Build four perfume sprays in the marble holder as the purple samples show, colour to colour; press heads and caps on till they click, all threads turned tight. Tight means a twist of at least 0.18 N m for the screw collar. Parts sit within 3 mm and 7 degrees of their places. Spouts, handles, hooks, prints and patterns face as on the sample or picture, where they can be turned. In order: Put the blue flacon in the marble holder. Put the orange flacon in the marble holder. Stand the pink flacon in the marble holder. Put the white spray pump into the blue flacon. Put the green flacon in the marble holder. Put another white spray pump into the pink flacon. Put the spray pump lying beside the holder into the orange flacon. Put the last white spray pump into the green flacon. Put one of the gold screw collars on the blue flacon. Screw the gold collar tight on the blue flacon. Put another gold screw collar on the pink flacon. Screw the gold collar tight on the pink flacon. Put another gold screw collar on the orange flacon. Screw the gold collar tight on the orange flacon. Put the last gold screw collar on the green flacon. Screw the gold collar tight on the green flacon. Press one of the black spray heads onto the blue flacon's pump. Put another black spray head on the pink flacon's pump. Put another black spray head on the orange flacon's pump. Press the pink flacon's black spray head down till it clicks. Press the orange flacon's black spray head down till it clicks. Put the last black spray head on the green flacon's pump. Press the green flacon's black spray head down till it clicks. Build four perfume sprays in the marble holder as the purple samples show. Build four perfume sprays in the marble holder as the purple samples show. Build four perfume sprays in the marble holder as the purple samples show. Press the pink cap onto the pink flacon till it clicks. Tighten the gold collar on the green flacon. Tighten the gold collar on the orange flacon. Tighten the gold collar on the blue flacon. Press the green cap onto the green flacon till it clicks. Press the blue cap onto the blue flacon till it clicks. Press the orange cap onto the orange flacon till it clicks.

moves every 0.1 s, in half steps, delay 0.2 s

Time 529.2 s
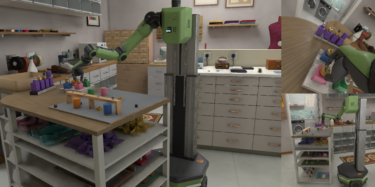C514 R393570651500600499409500541010t510529624i520565625m507543571r490540564e460532700

Rt501498500i498502500
Rt499495500i499505500
Rt498495500i501505500
Rt494497500i506503500
R500500500t487502500i512498500
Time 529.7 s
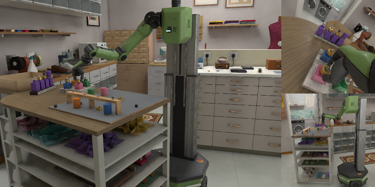C514 R393570651500600499409500541016t515525624i515569625m507543571r490540564e460532700

Rt484506500i514494500
Rt488509500i511492500
R500500500t497510499i503491499
Rt506512499i496489498
Rt511513498i493486496
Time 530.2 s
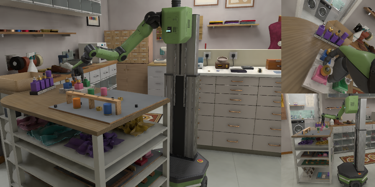C514 R393570651500600499409500541009t497530625i532564625m507543571r490540564e460532700

Rt512507499i494489497
Ri494490497
Rt511507499i493490496
Rt511508498i492490496
Rt512509497
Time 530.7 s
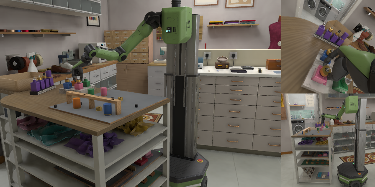C514 R392570651500600499409500541004t503534624i529562626m507543571r490540564e460532700

Rt512510496i493489495
Rt512511496i494489496
Rt511513496i495488496
Ri497488496
Rt502499500i497502500
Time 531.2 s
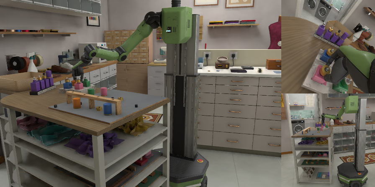C514 R392570651500600499409500541011t512529624i518565625m507543571r490540564e460532700

Rt500496499i499505500
Rt500495499i500505500
R500500500t496496500i503503500
Rt490500500i510500500
Rt485505500i515495500
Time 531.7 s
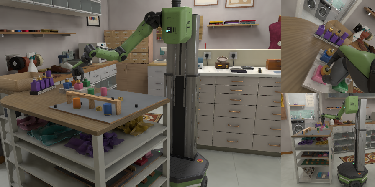C514 R393570651500600499409500541018t515524623i515570625m507543571r490540564e460532700

Rt486508500i514493500
Rt493509500i506492500
Rt503511500i498490499
Rt509513499i493487497
Rt510512498i492487496
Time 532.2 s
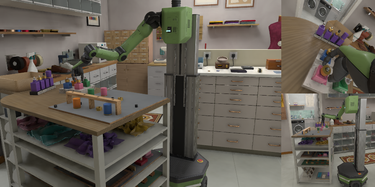C514 R392570651500600499409500541006t498532624i532563625m507543571r490540564e460532700

Rt511507499i494490496
Rt512507499i494490496
Rt512507498i494490496
Rt512509498i493490496
Rt512510497i493490496
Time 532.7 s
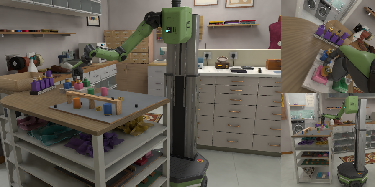C514 R392570651500600499409500541005t503533624i528562625m507543571r490540564e460532700

Rt512511496i493489496
Rt512512496i495488496
Ri496487496
Rt507514495
Rt501497500i498503500
